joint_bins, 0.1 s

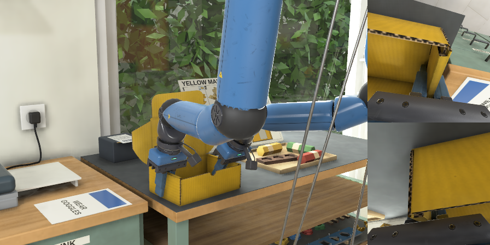R joints -23 -6 90 -17 -53 31, 488 -101 886, 56 -2 -83, 4 100 0, 14. L joints -17 3 84 -4 -74 15, 491 108 882, 24 -1 -97, 3 100 0, 13. Torso joints 845. Base. Camera -389 766 1283, 75 -63 -19, -64 -77 -1

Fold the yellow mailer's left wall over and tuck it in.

128 128 128 128 128 128 35 127 124 131 125 136 130 26 128 128 128 128
